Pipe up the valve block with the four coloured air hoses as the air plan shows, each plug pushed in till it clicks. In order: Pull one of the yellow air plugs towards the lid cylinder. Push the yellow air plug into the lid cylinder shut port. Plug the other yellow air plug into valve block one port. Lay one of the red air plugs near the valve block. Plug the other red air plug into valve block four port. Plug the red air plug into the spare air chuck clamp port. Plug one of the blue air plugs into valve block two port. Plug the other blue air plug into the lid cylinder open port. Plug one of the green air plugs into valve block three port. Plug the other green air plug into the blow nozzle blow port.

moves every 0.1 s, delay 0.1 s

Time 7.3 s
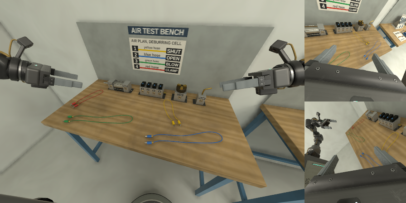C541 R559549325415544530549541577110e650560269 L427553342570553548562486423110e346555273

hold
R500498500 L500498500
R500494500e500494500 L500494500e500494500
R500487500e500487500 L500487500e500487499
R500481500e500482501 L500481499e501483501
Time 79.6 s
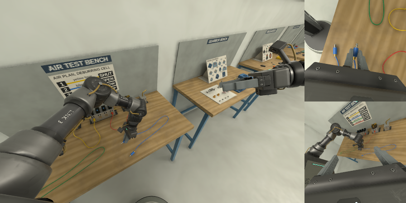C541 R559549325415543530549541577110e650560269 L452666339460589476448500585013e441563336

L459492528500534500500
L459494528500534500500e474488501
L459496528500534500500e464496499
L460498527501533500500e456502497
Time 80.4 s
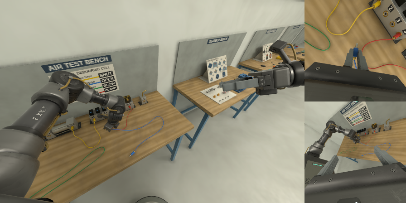C541 R559549325415544530549541577110e650560269 L420663361457588518538500593013e415556334

L462507527501534500500e434516473
L461509529501533500500e438517469
L462510531501531500500e446517468
L464514534501524500500e463518475
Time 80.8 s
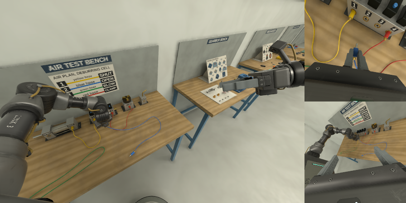C541 R559549325415544530549541577110e650560269 L405666372468588535575501566013e391562325

L469515535501517499500
L478514531501509499500
L486511523
L495507513
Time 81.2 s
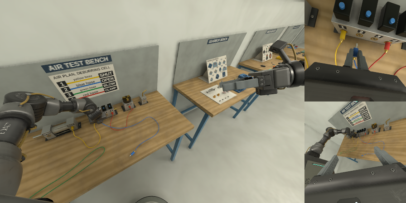C541 R559549325415544530549541577110e650560269 L394672385476588541587500550013e382568319

hold
hold
L500500499
hold
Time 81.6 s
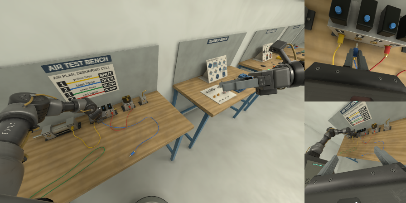C541 R559549325415544530549541577110e650560269 L393673387477588541587500550013e383569319

L499501502500501500500
L497502506499501500500
L496502509
L495501509
